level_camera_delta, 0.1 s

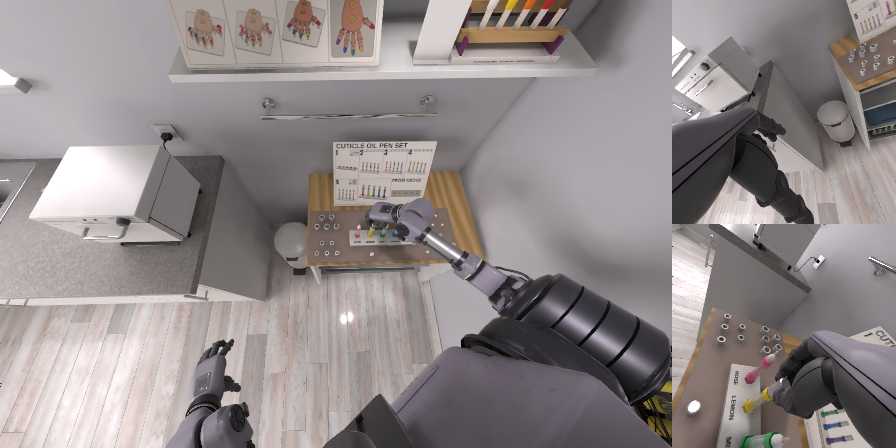R 152 814 351, -3 100 3, -88 -4 47, 8, tips 14 37 123, 22 61 125, 5 58 125, -12 43 56, -28 40 51. L -290 731 -113, 0 100 0, 41 0 -91, 96, tips 15 12 123, 26 -105 124, 5 -106 125, -16 -106 122, -40 -102 103. Base. Camera 961, 0 92 40, 100 0 0

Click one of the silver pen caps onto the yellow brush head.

R501508498500500500492t503521491i499487496m500490495r500500500l500500501 L500500500t500500500m500500500
